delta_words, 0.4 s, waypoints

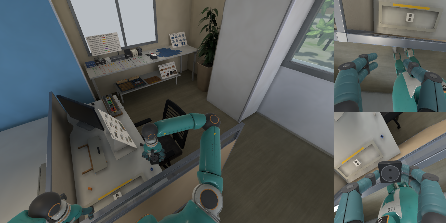R -88 706 410, 0 100 1, 100 0 7, 42, tips 0 -29 145, 12 29 146, -12 29 146. L -366 696 124, -1 100 1, 82 1 57, 56, tips 0 37 145, 12 -36 147, -12 -36 147. Base. Camera 1815, -2 66 75, 100 3 0

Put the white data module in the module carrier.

R left 1 away 1 tipaway 0 close 15t500528489i500477493m500477493 L away 1 tipaway 0 open 1t500500500i500500500m500500500 B506523400
